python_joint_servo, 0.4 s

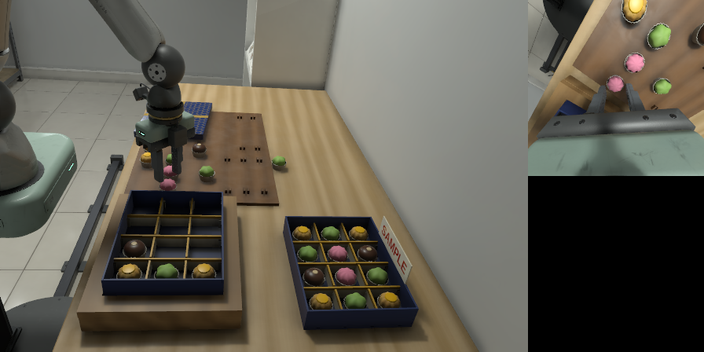R joints -12 11 -19 132 6 38 33, 393 -37 61, 0 0 -100, 70 71 0, 36. Torso joints 448. Base. Camera 491 -796 528, 12 84 -52, 99 -8 8
arm.servo_j([-0.201, 0.187, -0.331, 2.304, 0.101, 0.665, 0.577])
arm.gripper.move(0.036)
torso.move(0.448)
base.move(0.000, 0.000, 0.000)

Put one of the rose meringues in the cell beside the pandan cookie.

arm.servo_j([-0.232, 0.224, -0.366, 2.316, 0.140, 0.622, 0.541])
arm.gripper.move(0.045)
